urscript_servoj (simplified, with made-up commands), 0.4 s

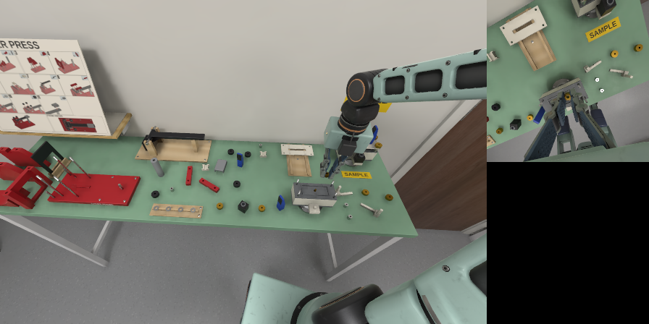R joints 53 29 67 118 -33 55 -150, 432 17 148, 0 -1 -100, 5 -100 1, 12. Torso joints 372. Base. Camera -7 157 653, 61 18 -77, 29 -96 0
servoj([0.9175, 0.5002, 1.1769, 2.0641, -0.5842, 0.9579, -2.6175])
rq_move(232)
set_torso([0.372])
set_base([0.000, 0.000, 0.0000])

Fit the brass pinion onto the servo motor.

servoj([0.9112, 0.5154, 1.1950, 2.1824, -0.6418, 0.8685, -2.6760])
rq_move(243)
